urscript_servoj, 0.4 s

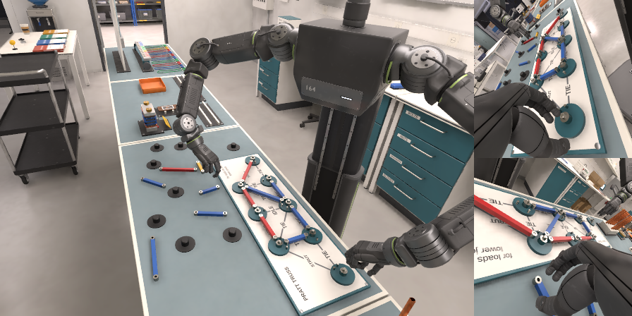R joints 45 74 -89 97 121 -47 -102, 325 -316 67, -2 2 -100, -12 99 2, 30, tips 13 18 105, 19 60 106, 5 60 106, -9 34 56, -18 33 50. L joints 45 68 -81 95 113 -48 -88, 382 278 80, 0 -1 -100, 3 100 -1, 30, tips 13 -18 104, 20 -61 106, 5 -61 106, -8 -34 56, -18 -33 50. Torso joints 904. Base. Camera 980 321 737, -66 -51 -55, -63 77 3
servoj([0.7839, 1.2991, -1.5503, 1.6903, 2.1099, -0.8256, -1.7816]) # right
rq_move(161) # right
set_thumb([0.013, 0.018, 0.105]) # right
set_index([0.019, 0.060, 0.106]) # right
set_middle([0.005, 0.060, 0.106]) # right
set_ring([-0.009, 0.034, 0.056]) # right
set_little([-0.018, 0.033, 0.050]) # right
servoj([0.7839, 1.1789, -1.4179, 1.6578, 1.9767, -0.8338, -1.5273]) # left
rq_move(160) # left
set_thumb([0.013, -0.018, 0.104]) # left
set_index([0.020, -0.061, 0.106]) # left
set_middle([0.005, -0.061, 0.106]) # left
set_ring([-0.008, -0.034, 0.056]) # left
set_little([-0.018, -0.033, 0.050]) # left
set_torso([0.904])
set_base([0.000, 0.000, 0.0000])

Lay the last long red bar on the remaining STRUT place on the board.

servoj([0.6889, 1.4025, -1.5049, 1.6272, 2.3313, -0.6797, -1.7984]) # right
rq_move(160) # right
set_index([0.020, 0.060, 0.106]) # right
set_middle([0.005, 0.061, 0.106]) # right
set_little([-0.018, 0.033, 0.051]) # right
rq_move(159) # left
set_thumb([0.012, -0.018, 0.104]) # left
set_base([0.000, 0.000, 0.0002])
